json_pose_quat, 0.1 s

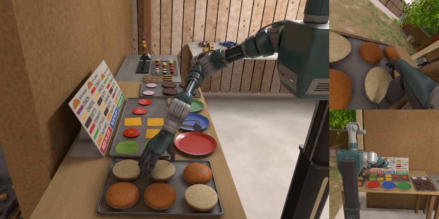R 517 55 33, 1 1 -100, 68 73 2, 96, tips 15 -22 118, 21 115 119, 4 116 120, -13 115 117, -28 112 96. Base. Camera 513 822 639, -1 -90 -43, -100 0 2
{"arm": {"position": [0.517, 0.055, 0.033], "rotation": [0.004, 0.364, 0.931, 0.007], "gripper": 0.096, "thumb": [0.015, -0.022, 0.118], "index": [0.021, 0.115, 0.119], "middle": [0.004, 0.116, 0.120], "ring": [-0.013, 0.115, 0.117], "little": [-0.028, 0.112, 0.096]}, "base": [0.000, 0.000, 0.000]}

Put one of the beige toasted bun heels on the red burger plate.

{"arm": {"position": [0.516, 0.056, 0.026], "rotation": [0.005, 0.364, 0.931, 0.007], "thumb": [0.015, -0.020, 0.119], "index": [0.021, 0.113, 0.120], "middle": [0.004, 0.114, 0.120], "ring": [-0.013, 0.116, 0.116], "little": [-0.028, 0.113, 0.096]}}
